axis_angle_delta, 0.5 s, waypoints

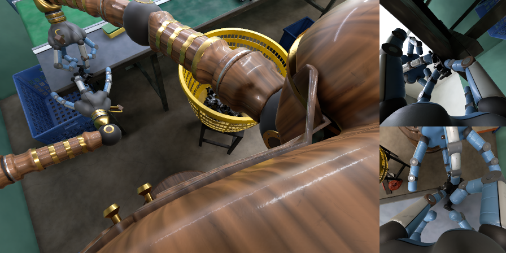R 773 35 781, -42 9 -90, 77 57 -30, 15, tips 0 -1 179, 34 0 132, 0 34 132, -34 0 132. L 732 73 764, 100 0 0, 0 0 -100, 18, tips 0 19 177, 116 0 177, 0 -18 178, -116 0 177. Camera 86 -32 1379, 34 -23 -91, -56 -83 0

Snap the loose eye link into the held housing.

right position: 0.4 0.5 0.3; rotation: 0.67 -0.74 -0.03 0.3; gripper: 1.6; thumb: 0.0 0.0 0.1; index: 0.0 0.0 0.0; middle: 0.0 0.0 0.0; ring: 0.0 0.0 0.0
left position: 0.0 0.0 -0.1; rotation: -0.72 0.69 0.03 0.1; gripper: 0.4; thumb: 0.0 -2.1 -1.3; index: 0.0 0.0 0.0; middle: 0.0 3.5 -2.4; ring: 0.0 0.0 0.0
